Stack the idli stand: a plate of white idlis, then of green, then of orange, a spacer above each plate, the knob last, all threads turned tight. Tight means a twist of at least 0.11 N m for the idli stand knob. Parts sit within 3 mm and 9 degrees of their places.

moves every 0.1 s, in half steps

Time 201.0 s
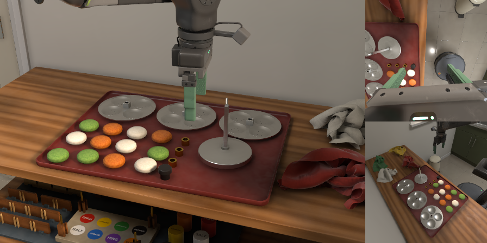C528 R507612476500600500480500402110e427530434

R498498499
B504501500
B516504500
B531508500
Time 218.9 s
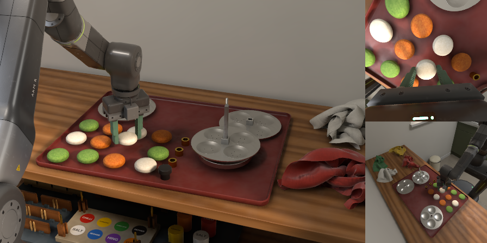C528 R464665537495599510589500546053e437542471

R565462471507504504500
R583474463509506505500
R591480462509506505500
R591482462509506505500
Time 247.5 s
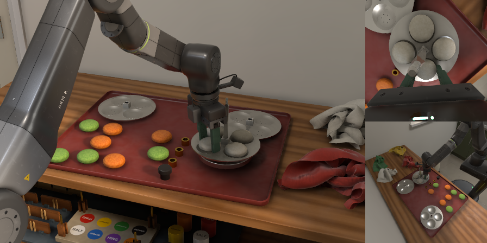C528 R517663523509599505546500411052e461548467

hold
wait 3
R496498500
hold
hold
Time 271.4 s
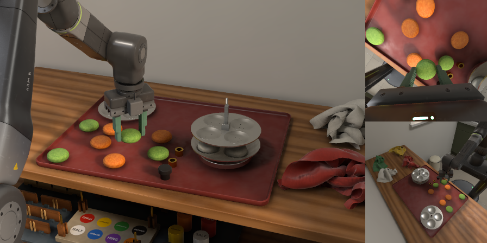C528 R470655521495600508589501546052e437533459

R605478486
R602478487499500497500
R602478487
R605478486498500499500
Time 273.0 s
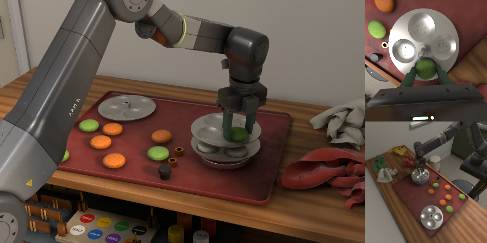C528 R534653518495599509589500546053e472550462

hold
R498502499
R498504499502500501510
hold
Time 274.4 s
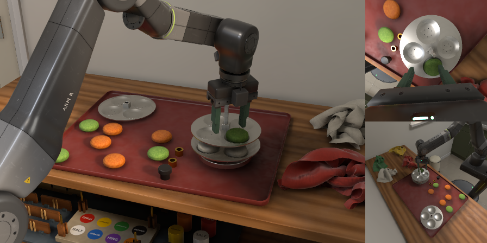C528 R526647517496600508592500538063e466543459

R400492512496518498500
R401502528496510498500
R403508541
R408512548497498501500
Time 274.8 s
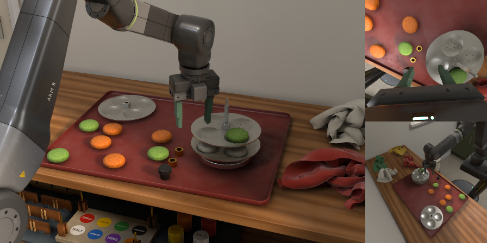C528 R504647523499600506595499530063e453538460

R412512550497494501500
R411512552498494499500
R411514552498494499500
R411514552499494502500
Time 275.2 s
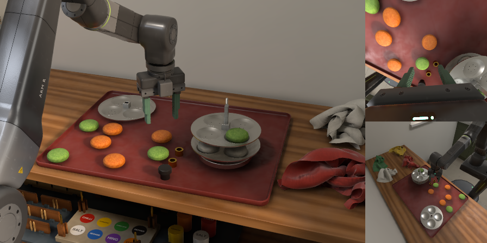C528 R484650534499600504594499534063e444540466

R413514553499494502500
R413514553498494499500
R412514555498494499500
R413514553498492499500
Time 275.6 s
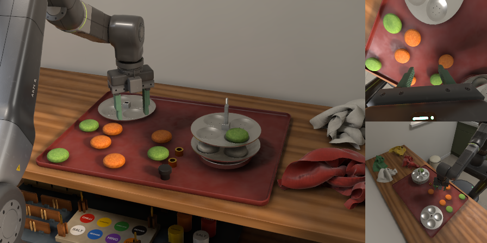C528 R464654547499600502592500538063e435544474

R414516551500492500500
R413516553500494500500
R414518554498494499500
R416522550498494499500
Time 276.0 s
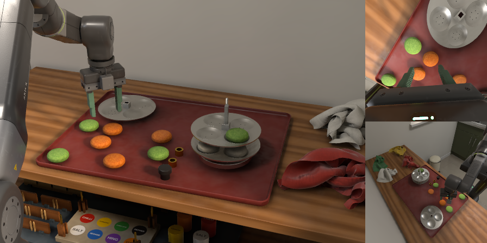C528 R445658559500600501590500543063e425551482

R423524547500494500500
R446524532
R473524517499498502500
R491514504
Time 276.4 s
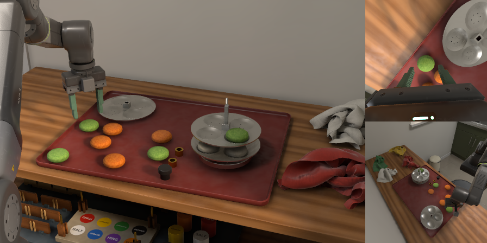C528 R432663567500600500589500546063e418558488

R498504499
hold
hold
R504516497
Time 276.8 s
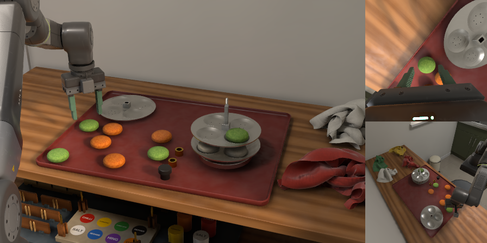C528 R432664567500600500589500546063e418559488

R505532496503500499497
R505538496
R502532496
R502520496
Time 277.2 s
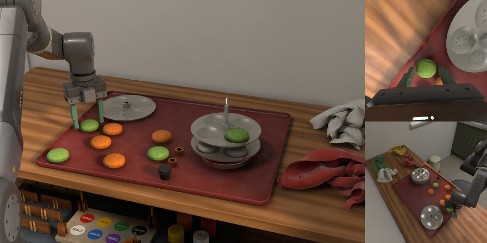C528 R433672567500600501589499546060e418562490

hold
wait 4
R501498498500500500497
R501498498500500500496
hold
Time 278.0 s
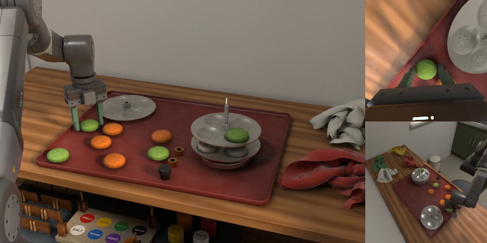C528 R433673567500600501589499546060e418562490

hold
hold
R502498496500500500497
hold
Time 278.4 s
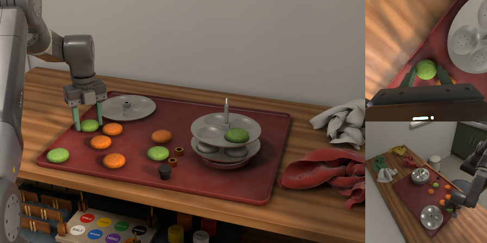C528 R433673567500600501589499546054e418562490

R501498498
R501490498
R501474498
R509458496
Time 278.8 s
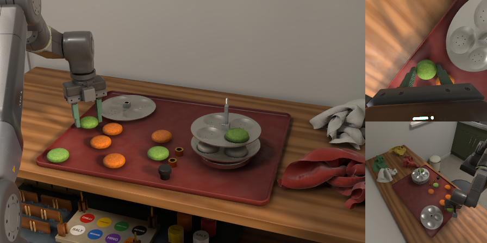C528 R433669567500600501589499546053e418561489

R523448492
R547450484
R574460476
R593468470
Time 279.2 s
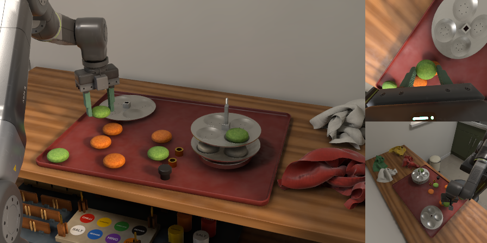C528 R445659563500600501589499546053e423555485

R599474467
R601478468
R598480469
R598480469
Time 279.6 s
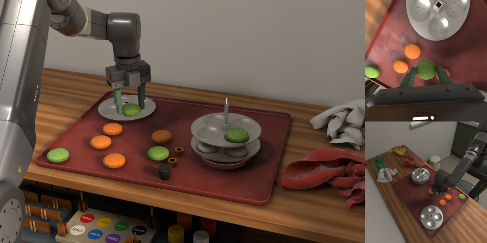C528 R467655556500600501589500546054e435551481

R599480467500500500500
R599482467
R600482470
R600482470
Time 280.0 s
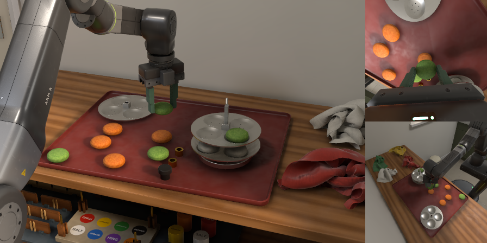C528 R489651550500600501589500546054e446551478

R599482467
R598484469
R598486469
R591494470
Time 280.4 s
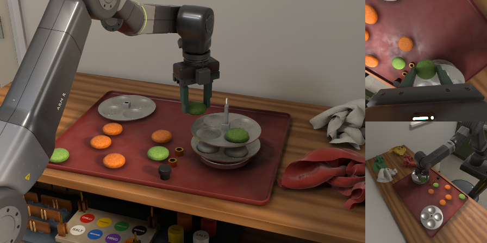C528 R512648543500600501589500546054e457553475

R580504473
R558514481
R528524490
R506524497
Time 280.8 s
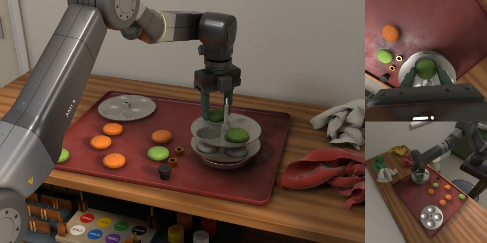C528 R522652540500600501589500546054e465558475

hold
hold
hold
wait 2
R496498498
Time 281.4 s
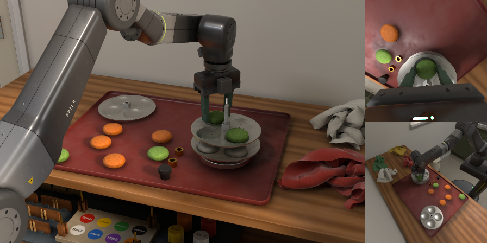C528 R522653540500600501589500546054e465558475

hold
R496498498
hold
hold
R498502499
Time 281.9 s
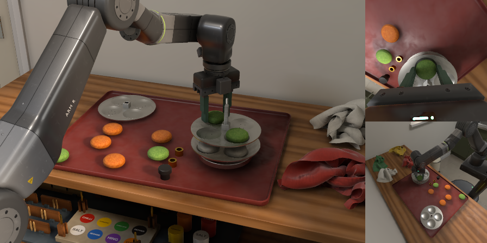C528 R522653540500600501589500546054e465558475

R498504499500500500509
R498504499
hold
hold
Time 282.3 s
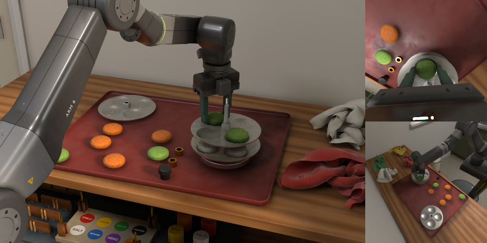C528 R521654540500600500589500546062e465558476

hold
hold
R499496497
R497482496
R488470496500504500513
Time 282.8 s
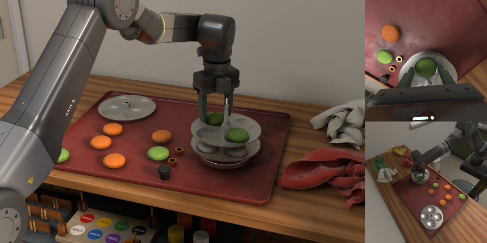C528 R521651540500600500589500545063e465558475

R460466490500518500500
R431468481500532500523
R407482475500544500500
R393500472500550500506
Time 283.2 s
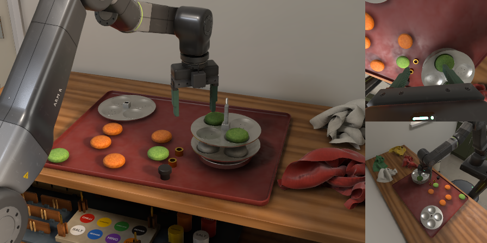C528 R505647536500600501598500520091e456548470

R393518472500552500500
R401536469500554500504
R427560470499552502500
R455576474499546502500
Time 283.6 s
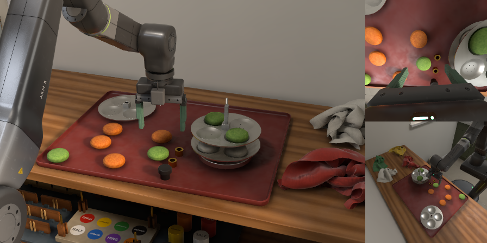C528 R486657530500600500598500481096e446541468

R476568481499530502500
R491544488500514500500
R497520494500506500500
hold
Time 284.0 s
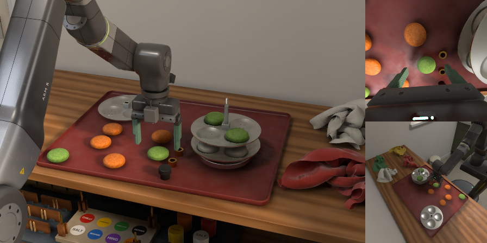C528 R484666528500600500595500470096e446544471

hold
R501498498
hold
R501500498
R503500499
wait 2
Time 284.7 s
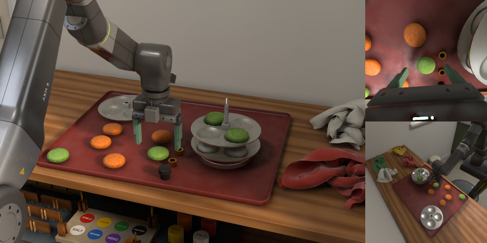C528 R484666528500600500595500470096e446544471

hold
R499512497502500501500
R499524497502500501465
R499530497
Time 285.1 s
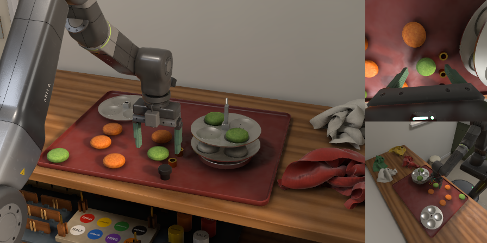C528 R484670528500600500595500470096e447546472

R499528497
R499516497
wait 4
R501498498500500500497
hold
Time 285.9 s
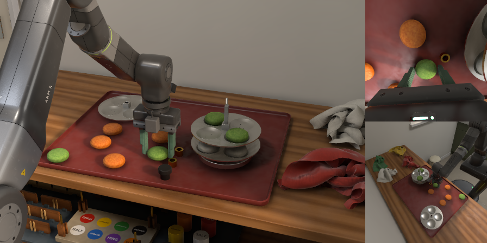C528 R484673528500600500595500470061e447548474

hold
hold
R498500499500500500497
hold
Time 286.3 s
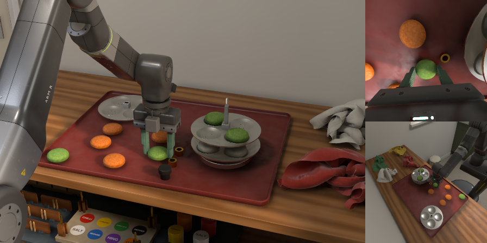C528 R484673528500600500595500470055e447548474

R501498498500500500497
R501498498
R499490497
R499476497
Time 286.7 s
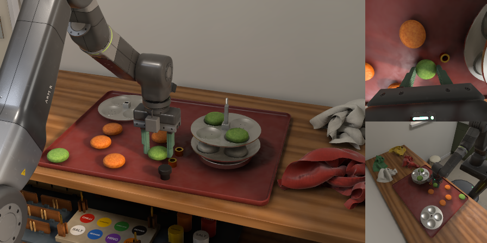C528 R484672528500600500595500470053e447547474

R504454500502502501500
R514432508502506501500
R529422518501510498500
R547424530503516499500
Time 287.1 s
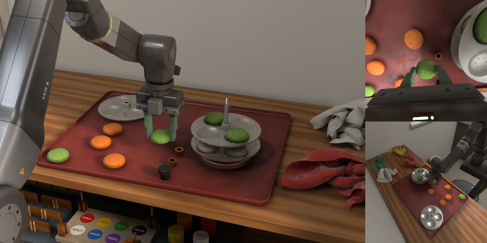C528 R487659530500600501594500466053e447543469

R562436536503520499500
R575448538503522499500
R583460536503522499500
R588470534501524498500
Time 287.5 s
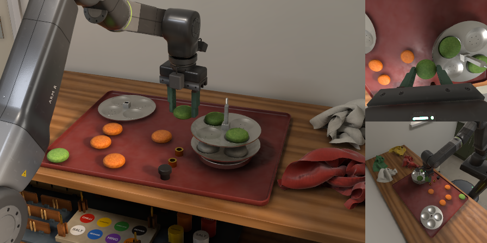C528 R503647538501600503587501451053e453546470

R590480530501526498500
R591488524501528498500
R586494510501532498500
R574500492501534498500
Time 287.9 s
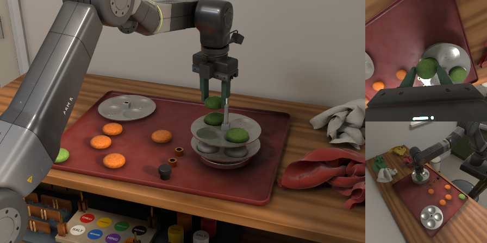C528 R523644544502600503574500433053e464557475

R563502479501534498500
R554506472500534500500
R544514469499532502500
R533524463497530505500
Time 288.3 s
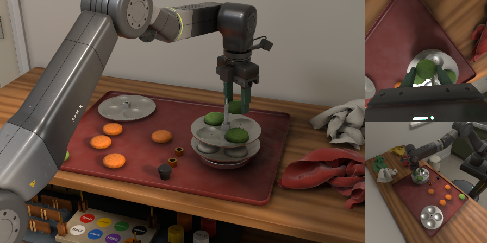C528 R536646538502600502554500416053e471562474

R519530469497520505500
R507530483499510502500
R498524495
hold
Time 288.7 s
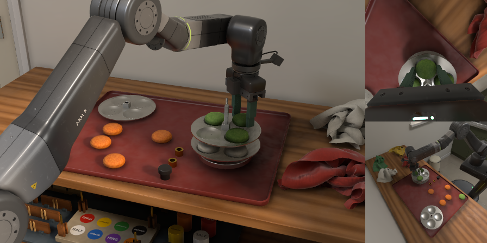C528 R539653534500600500546500411053e474564474

hold
hold
hold
hold
R496498500
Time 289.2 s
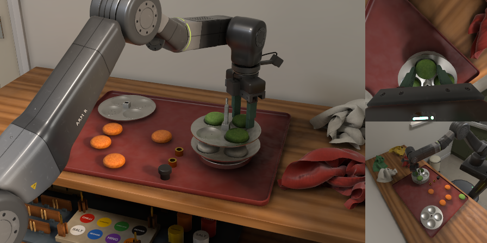C528 R539653534500600500546500411053e474564474

hold
hold
hold
R499500497
R499504497500500500510
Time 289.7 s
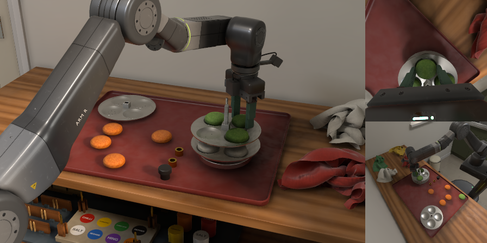C528 R539653534500600500546500411053e474564474

hold
hold
hold
hold
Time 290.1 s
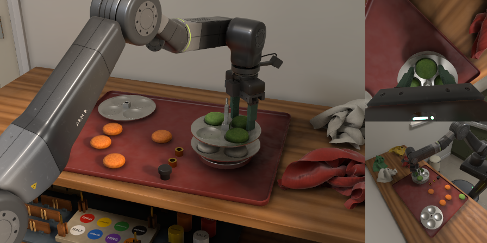C528 R539654534500600500546500411063e474564474

hold
R496496498
R495480497
R488464493501500498500
R458458482
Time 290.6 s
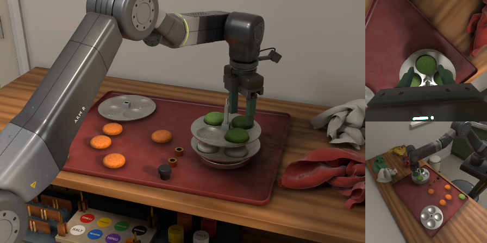C528 R536649534501600501546500411063e473562473

R425464471501498498500
R405480470
R397500472
R394510482500496500500
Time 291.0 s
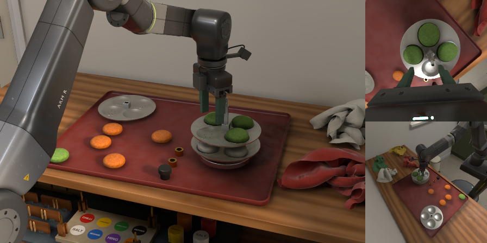C528 R515646528501600501547500412063e461546466

R392512490501494498500
R391512496501492498500
R393514497501492498500
R393514497501492498500
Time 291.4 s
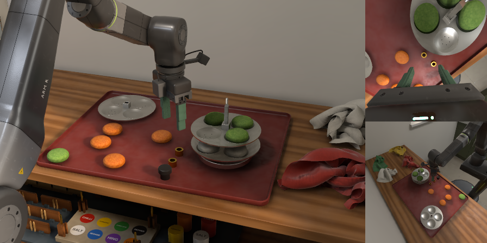C528 R492650527503600502552500415063e448539463

R393514497501492498500
R392516499503492499500
R393516497503492499500
R394516498501492498500
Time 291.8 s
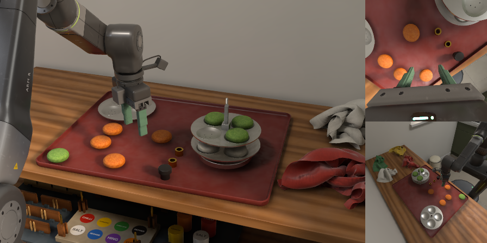C528 R468653527505600504557500418063e435534462

R394516498501492498500
R394516498503492499500
R394518498503492499500
R394520498501492498500
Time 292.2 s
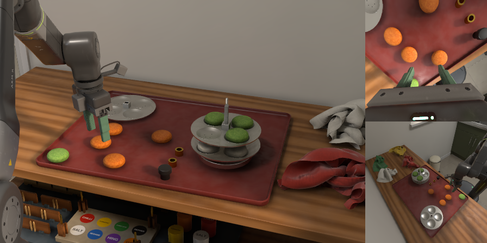C528 R444658527507600505562500422063e424533461

R394520498501492498500
R397522497503492499500
R404524496503492499500
R433526498
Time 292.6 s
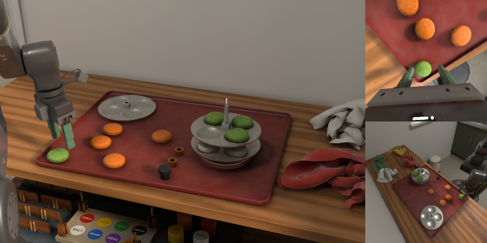C528 R422663527508599507567500426063e412534462

R462526498500496500500
R488516498
hold
R502498496
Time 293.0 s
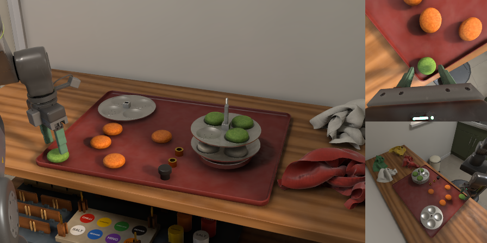C528 R419666527508599507568499426063e409536464

hold
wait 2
R503498499
R505500498
hold
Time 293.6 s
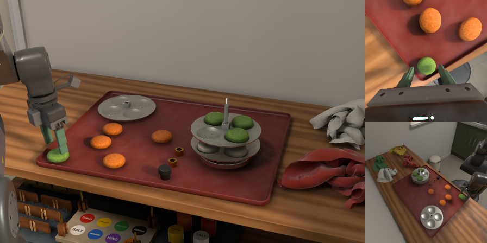C528 R419666527508599507568500426063e409536464

hold
hold
R501512498502500501500
R501524498502502501497
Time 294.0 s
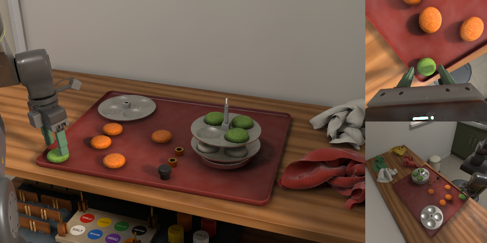C528 R419668527508599507567500426063e409536465

R502530496
R501526498
R501514498
hold
